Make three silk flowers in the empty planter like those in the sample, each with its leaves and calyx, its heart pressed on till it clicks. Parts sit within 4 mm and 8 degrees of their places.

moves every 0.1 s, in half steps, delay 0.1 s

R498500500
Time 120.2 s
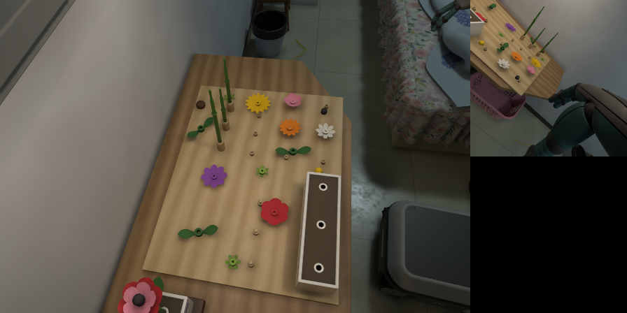C558 R628649433500600500403500526081t513490603i518589604m503590605e689614360

R498496500
R498482500e500482500
R498464500e500464500
R499446502e500448500
R499434502e499444502
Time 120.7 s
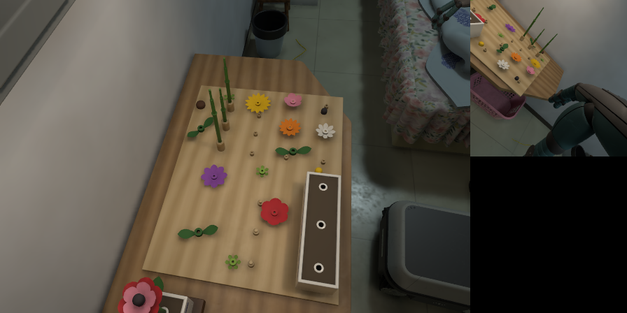C558 R628644432500600500403500526081t513490603i518589604m503590605e689609360

R500436502e499444502
R500438500e500446500
R500448500e500446500
R498452500e500446500
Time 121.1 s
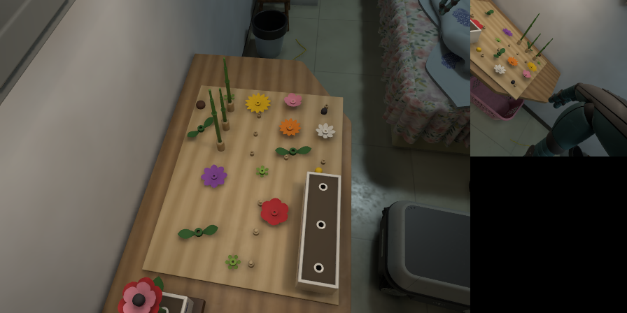C558 R628634433500600500403500526081t513490603i518589604m503590605e689600360

R498464500e501450498
hold
hold
hold
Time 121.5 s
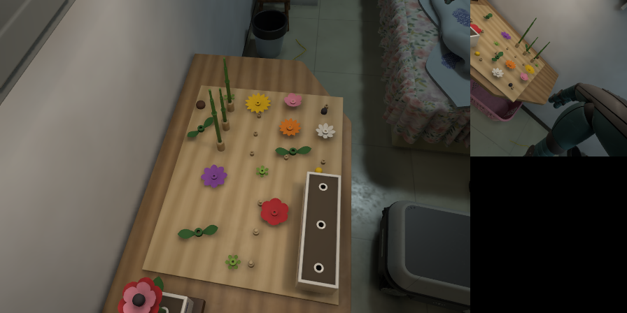C558 R628629432500600500403500526081t513490603i518589604m503590605e689594360

hold
hold
hold
B504500501
B513500502
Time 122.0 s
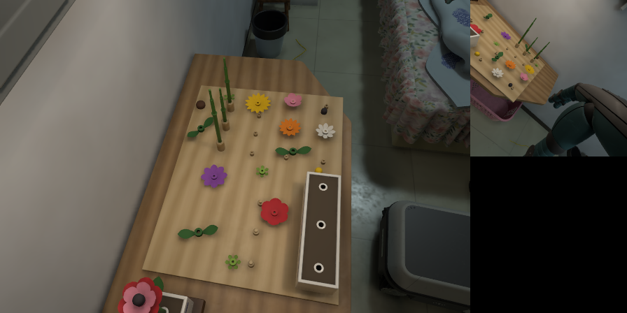C558 R628629432500600500403500526081t513490603i518589604m503590605e689594360

B525500503
B537500505
B548500506
B557500508
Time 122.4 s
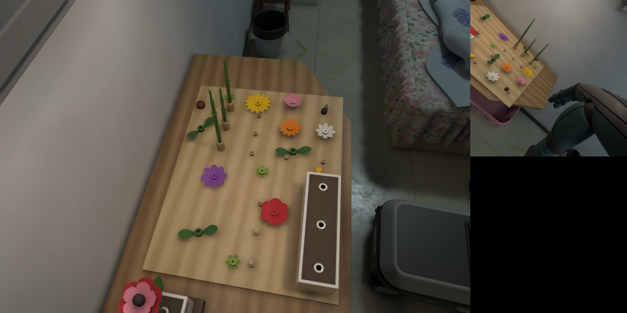C558 R611629435500600500403500524081t513490603i518589604m503590605e676594363

B564500509
B569500510
B571500510
B572500509
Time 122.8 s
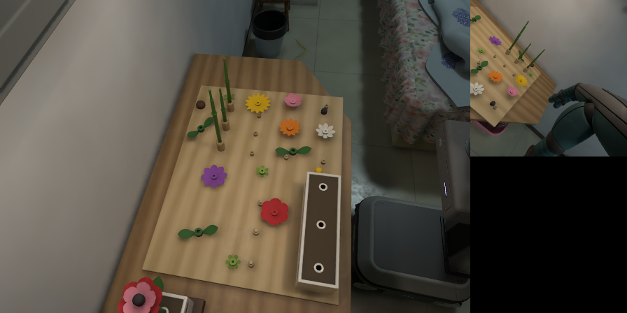C558 R586629439500600500402500522081t513490603i518589604m503590605e650594369

B570500509
B566500509
B560500509
B552500507
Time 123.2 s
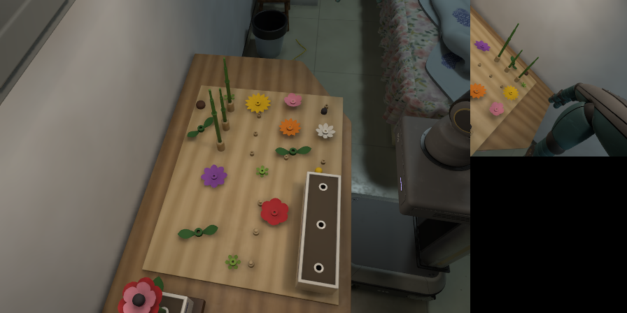C558 R555629443500600500402500519081t513490603i518589604m503590605e624594375

B542500505
B530500504
B518500503
hold
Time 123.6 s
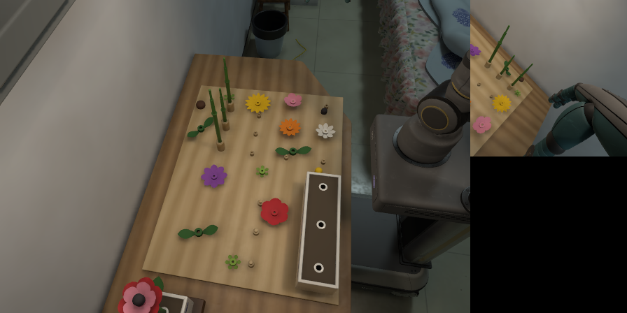C558 R543629445500600500402500518081t513490603i518589604m503590605e610594377

hold
hold
hold
hold
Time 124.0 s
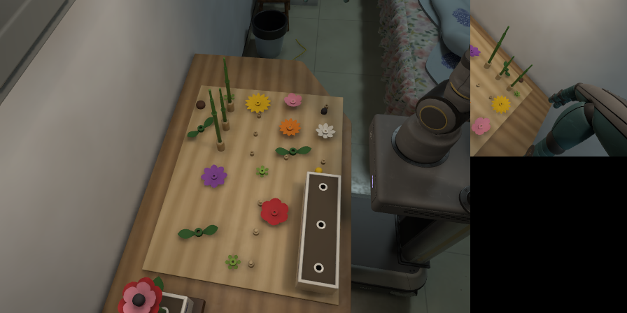C558 R544629444500600500402500518081t513490603i518589604m503590605e610594377

hold
hold
R497488495500502500500t500504501i500496501m500496500
R492474485498504500500t500510501i500490501m500490500
R481452466498506500500t500511501i500488501m500488500
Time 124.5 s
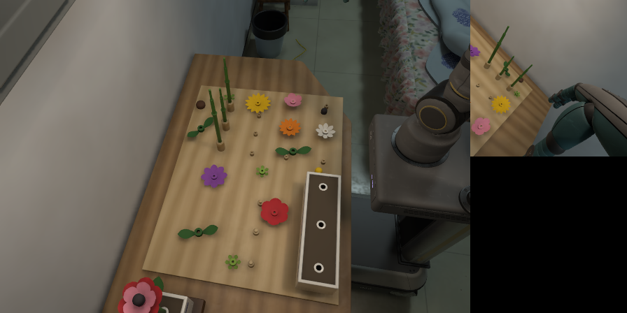C558 R543627444500600500402500519079t513494604i518584605m503586605e610594377

R468434446496510501500t500513500i500488500m500488500
R454420429494514501500t500511500i500489500m500488500
R443414419492518502500t500511500i500489500m500488500
R430416418492520502500t500513500i500489500m500488500
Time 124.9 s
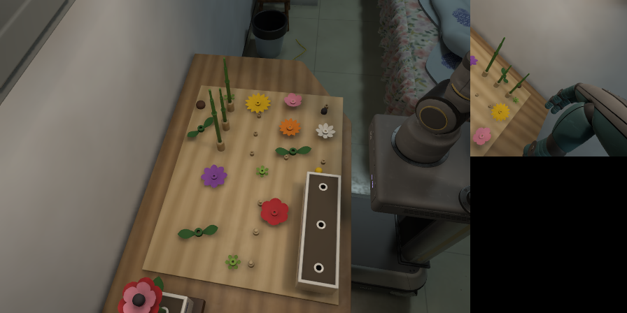C558 R538617435499600498403500525052t513507605i518571606m503572605e611594375

R421418421490520502500t500505500i500498500m500499500
R409426426490522502500t501519497i500489498m500494499
R401434432491522504500t500501500i500496500m500496500
R390448439491524504500t500501500i500497500
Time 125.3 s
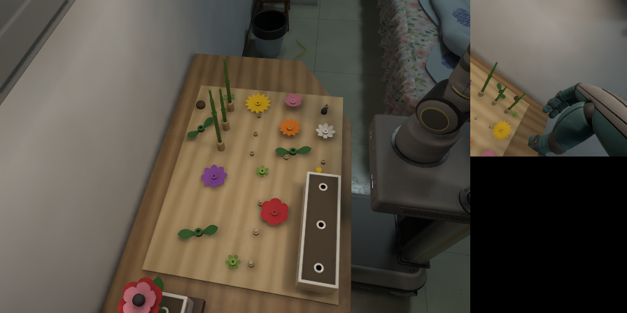C558 R525604422498600493407501536029t513521604i518561605m503564605e605594378

R382466449489526507500t501510498i500492499m500495499
R375496461489526507500t500499500i500501500m500499500
R374526474489526507500
R383560486489526507500
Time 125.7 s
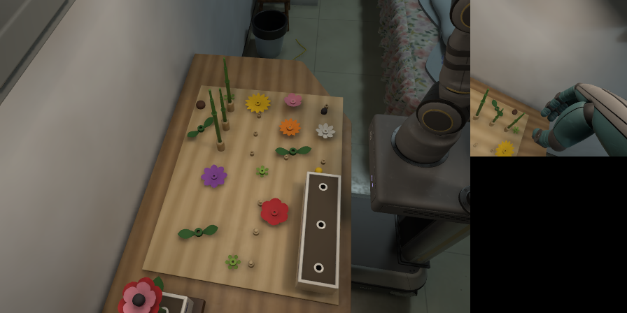C558 R502600413493599488414500551025t513522604i518559605m503560605e591597386

R398586495491526506500
R418606502492526508500
R435620506492526508500
R451628508492526508500
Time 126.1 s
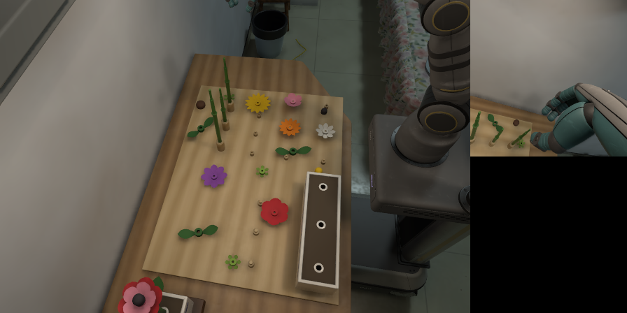C558 R488613413488598484421500562029t513519604i518561605m503560605e585599387

R461632510492526508500
R467636510494526508500
R475638508494524508500
R481638507494524508500
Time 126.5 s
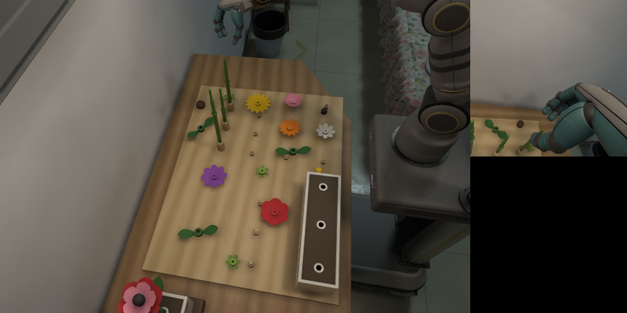C558 R481635414481597482431500573029t513519604i518561605m503560605e585599387

R485638506494522508500
R489638505494520508500
R493638504495518505500
R497632503495516505500
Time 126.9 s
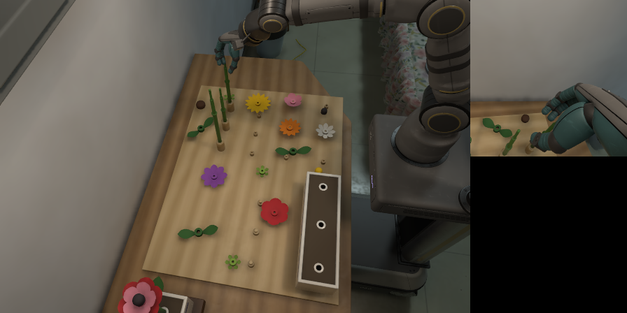C558 R478661415474595482442500582029t513519604i518561605m503560605e582600386

R499620502497514505500
R498594500
R500566500499506502500
R500534500500502500500
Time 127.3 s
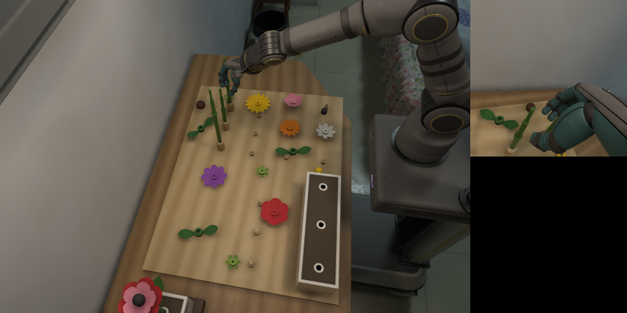C558 R478679415471594482447500585029t513519604i518561605m503560605e576603385

hold
hold
R500500502
hold
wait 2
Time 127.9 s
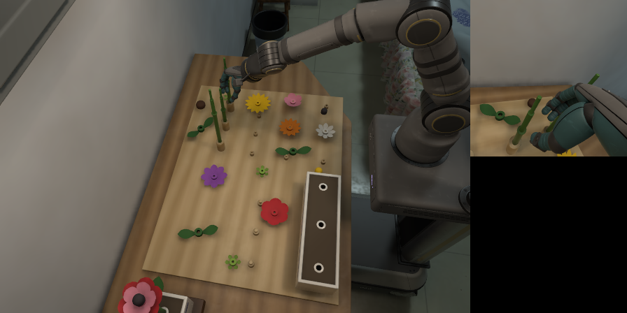C558 R478681415471594482448500585029t513519604i518561605m503560605e576603385

R496510499500502500500
R491524498e484510504
R484546494500504500500
R479562491
R479568489
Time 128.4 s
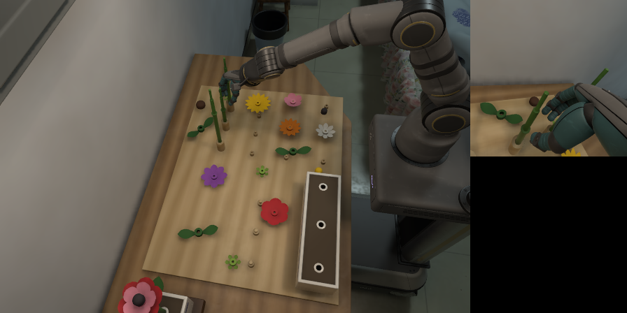C558 R475688414471594483449500586029t513519604i518561605m503560605e572606385

R481562488
R485548491
R488534495
R493520498
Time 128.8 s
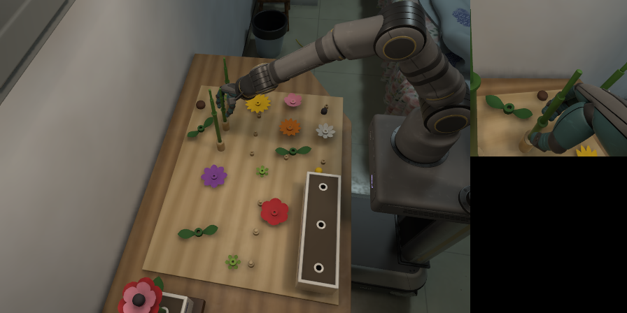C558 R473696413471594483449500586029t513519604i518561605m503560605e566610383

hold
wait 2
Rt500502500i500497500m500497500
Rt500504500i500495500m500495500
Ri500495500m500495500
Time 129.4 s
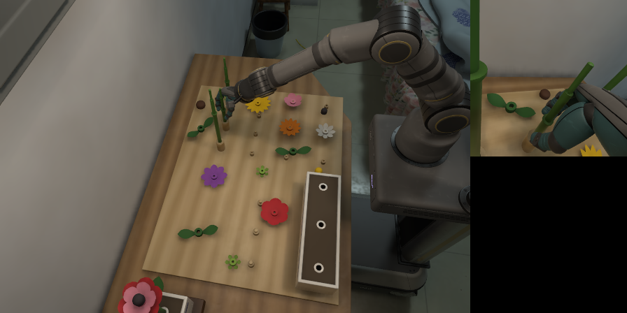C558 R472697413471594483449500586026t513520604i518558605m503558605e565611383

Rt500504500i500495500m500495500
Rt500503500i500495500m500495500
Rt500503500i500495500m500495500
Rt500503500i500495500m500495500
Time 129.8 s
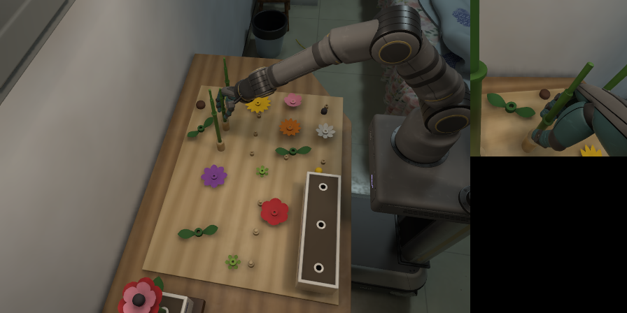C558 R472697413471594483449500586017t513524604i518553605m504553605e565611383

Rt500503500i500495500m500495500
Rt500504500i500495500m500495500
Rt500504500i500494500m500495500
Rt500504500i500494500
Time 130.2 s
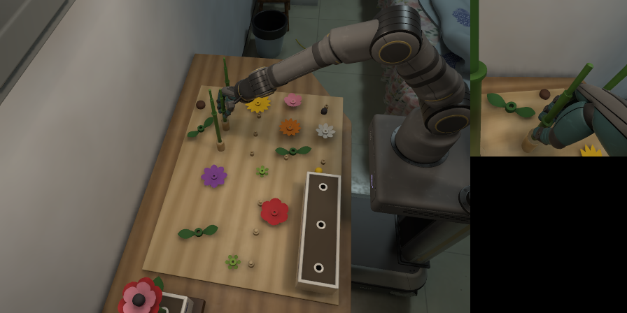C558 R472697413471594483449500586007t513527604i518547606m503547606e565611383

Rt500502499i500498499m500499499
Rt500503499i500498499m500499499
R500492500i500498498
R500482500i500499498
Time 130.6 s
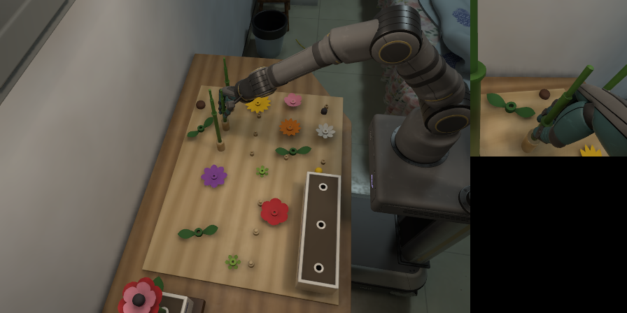C558 R472697413471594483449500586007t513526605i518545606m503546605e565611383

R500466500
R500454500
R500438502
R500428502
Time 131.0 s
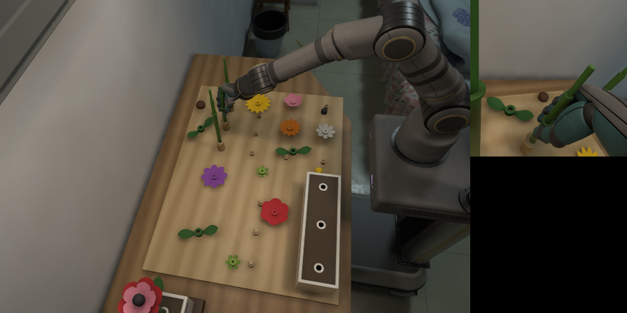C558 R472691413471594483449500586006t513527604i518545605m503546605e568608384

R500432502
R500448500
R500472500
hold
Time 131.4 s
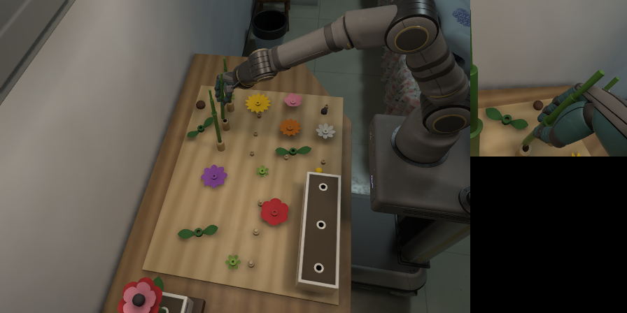C558 R472681413471594483449500586006t513527604i518546605m503547606e572606385

hold
R500498500
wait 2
R505490495
R513482484500496500500
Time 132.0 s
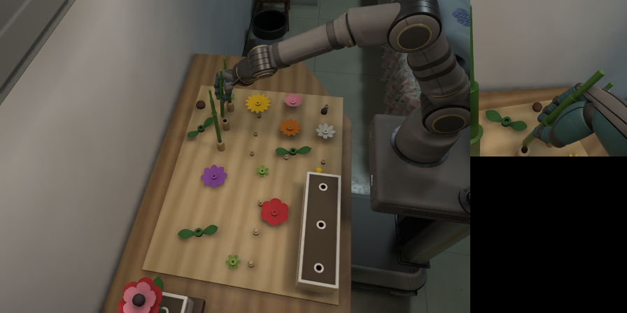C558 R473680412471594483449500586006t513527604i518546605m503547606e572605385

R531470459500490500500
R550466434500484498500
R565464412500478498500
R574468399501474498500
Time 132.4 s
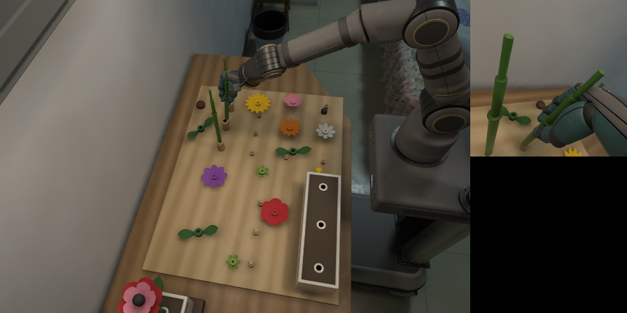C558 R479675403472594481443500582006t513527604i518546605m503547606e580600382

R574472391501470498500
R575476387501466498500
R572478383501464496500
R569480382501462496500
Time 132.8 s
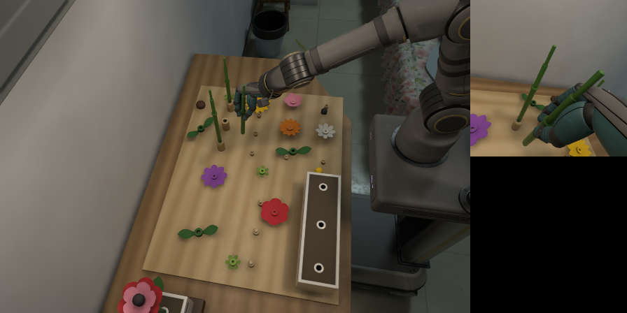C558 R491671384477595477429500570006t513527604i518546605m503547606e594595378

R565480381503462495500
R565482379503460497500
R563482379501460498500
R560484378501460498500
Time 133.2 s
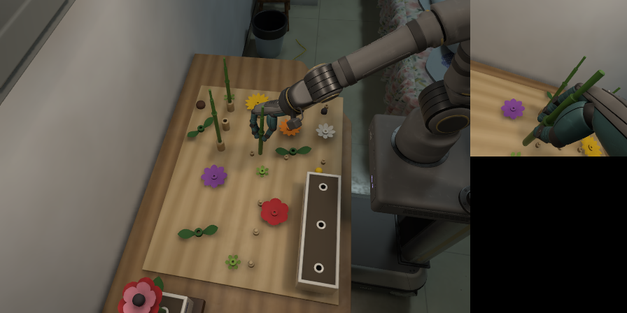C558 R502668364484595475415500553006t513527604i518546605m503547606e605594376

R558484376501460496500
R555486375503460497500
R553488373503460497500
R553488373501460498500
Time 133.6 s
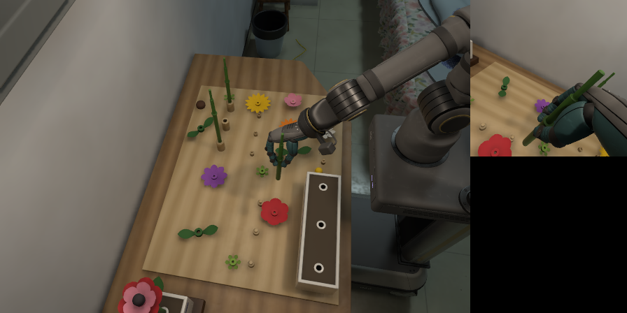C558 R511665342491596474405500532006t513527604i518546605m503547606e610594375

R551488372501462498500
R548490371501464498500
R544492372502466500500
R542496370502468500500
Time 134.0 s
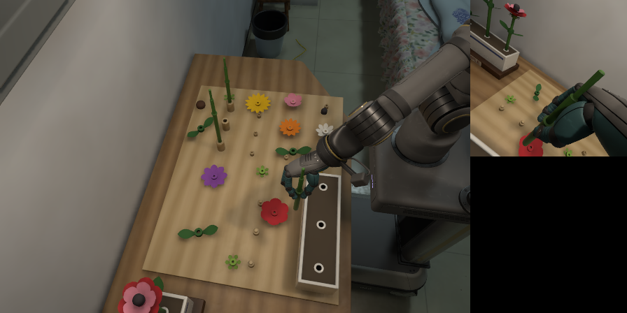C558 R519664320498597474401501512006t513527604i518546605m503547606e609594374

R538500373502470500500
R536504378500474500500
R525514401500480500500
R518524430500486498500
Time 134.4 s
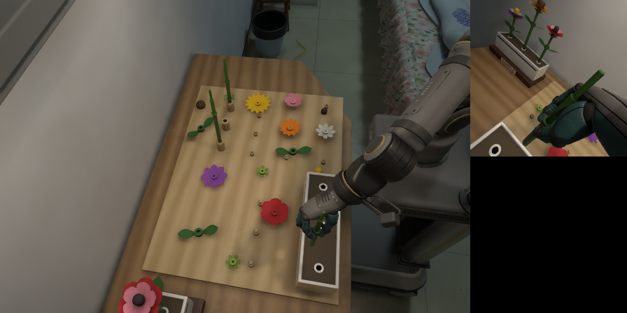C558 R525664300502597475400501496006t513527604i518546605m503547606e601595370

R509532463
R503534487
R500526498498498500500
R499514502
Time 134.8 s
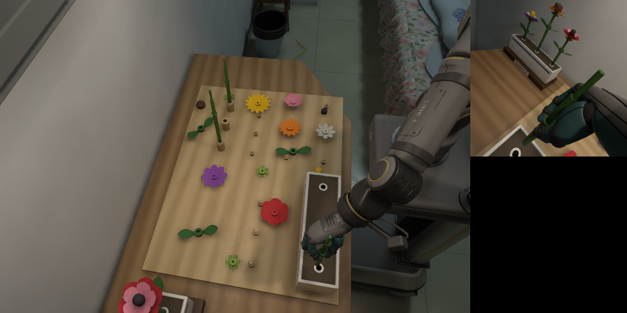C558 R526670295503597475400502492006t513527604i518546605m503547606e596596368

hold
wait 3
R499498504
hold
R497498505
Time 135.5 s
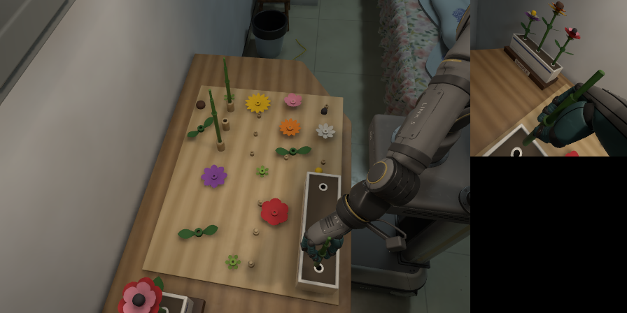C558 R526670295503597475400501492006t513527604i518546605m503547606e596596368

R497498505
hold
hold
hold
R505508503
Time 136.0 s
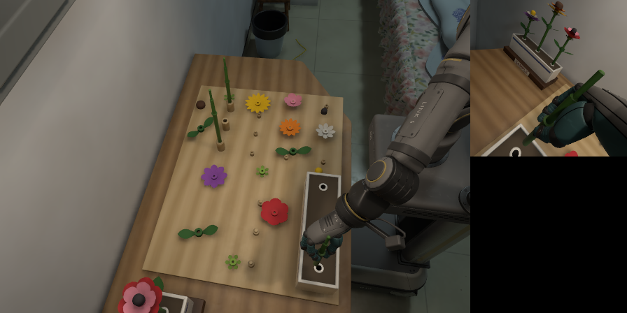C558 R526670295503597475400501492006t513527604i518546605m503547606e596595368

R511520503
R515534502
R515540502
R511540501
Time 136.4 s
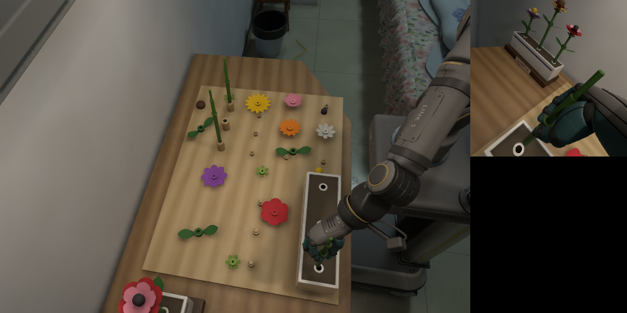C558 R528675295503597475400501492006t513527604i518546605m503547606e596596368

R507534502
R502528501
R500524502
hold
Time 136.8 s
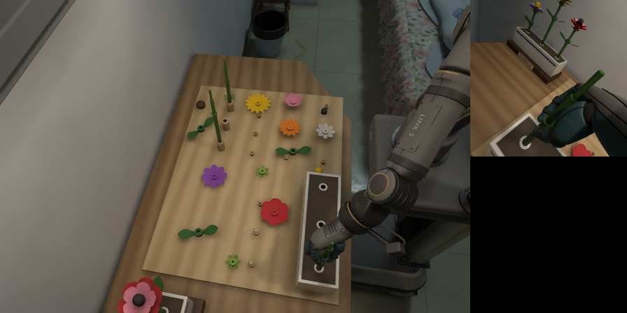C558 R529680295503597475400501492006t513527604i518546605m503547606e594596367

hold
hold
R499500502
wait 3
R500510502
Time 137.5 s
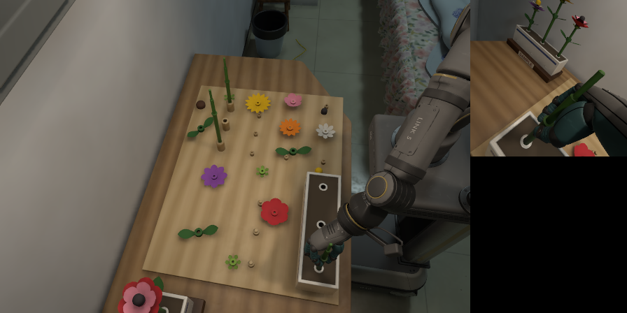C558 R529681295503597475400501492006t513527604i518546605m503547606e593596366

R500524502
R500542502
R500552502
R499548502
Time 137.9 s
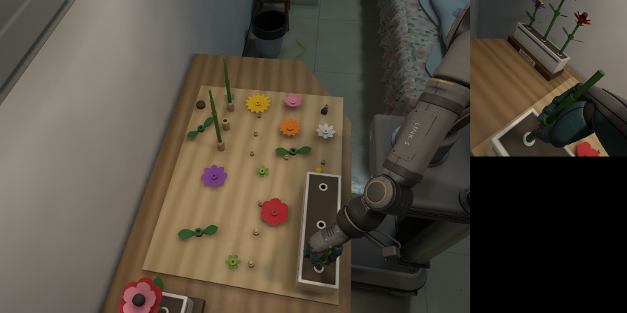C558 R529688295503597475400501492006t513527604i518546605m503547606e591597365

R499536502
R499520502t500501500i500499500m500499500
Rt500499500i500501500m500501500
Rt500498500i500502500m500502500
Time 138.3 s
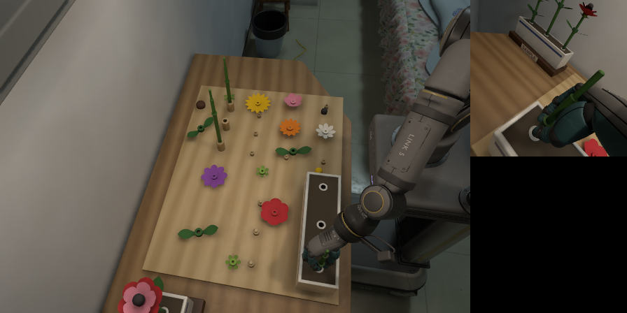C558 R529692295503597475400501492007t513527605i518546605m503547606e588599363

Rt500498500i500503500m500502500
Rt500497500i500503500m500503500
Rt500495500i500508500m500508500
Rt500492500i500511501m500511500
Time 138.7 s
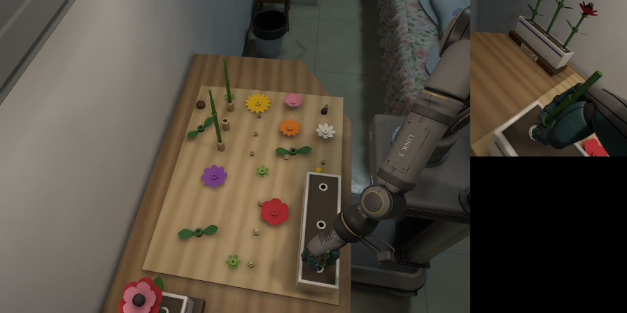C558 R529692295503597475400501492017t513522605i518552605m503553606e588599363

Rt500495500
hold
Ri500502500
hold
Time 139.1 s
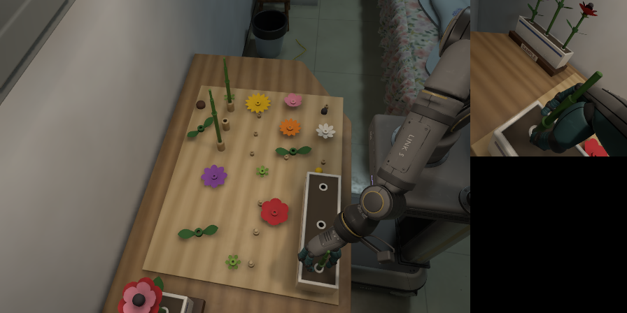C558 R529692295503597475400501492028t513519605i518559606m503560606e588599363

hold
hold
hold
hold
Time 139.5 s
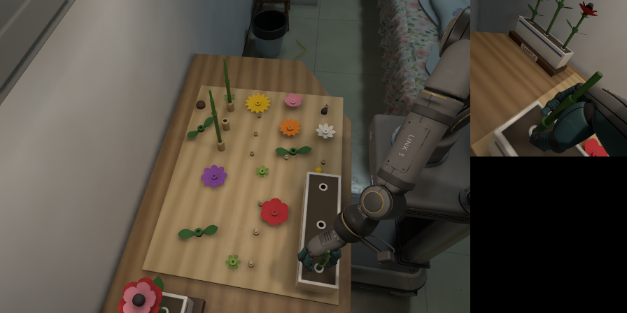C558 R529692295503597475400501492029t513518605i518559606m503560606e588599363

hold
R500488508
R498474515
R496448526
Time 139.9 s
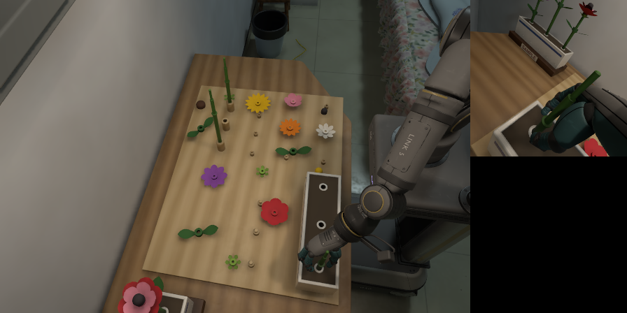C558 R529690296503597475400501492029t513518605i518559606m503560606e589598364

R496430534
R496430534
R497444528
R498468517502500500500
